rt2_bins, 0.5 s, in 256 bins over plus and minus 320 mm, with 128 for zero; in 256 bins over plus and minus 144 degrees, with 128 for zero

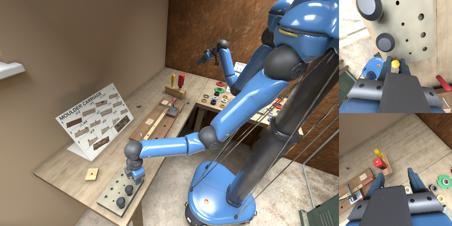R 466 -451 344, 59 -26 -76, -41 -91 0, 66. L 488 484 63, 0 0 -100, 86 -50 0, 24. Base. Camera 233 811 814, 27 -73 -63, -91 -40 8

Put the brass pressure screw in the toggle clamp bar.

0 128 128 128 128 128 128 76 124 87 140 128 128 136 255 128 128 128
